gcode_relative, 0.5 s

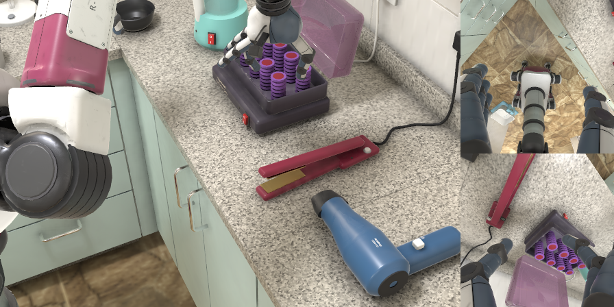R 584 -343 1087, 18 0 -98, 1 100 0, 69, tips 0 -44 145, 23 102 129, 0 43 146, -23 102 129. L 507 14 1172, 0 0 -100, 0 -100 0, 126, tips 0 76 145, 23 -74 147, 0 -74 147, -23 -74 147. Camera -373 -635 1771, 69 29 -67, 35 -94 -4

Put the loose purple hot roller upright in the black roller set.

T1 G91 G1 X-6.7 Y-1.5 Z1.5 A0.0 B0.0 C0.0 S69.5
T2 G91 G1 X0.0 Y-0.1 Z0.0
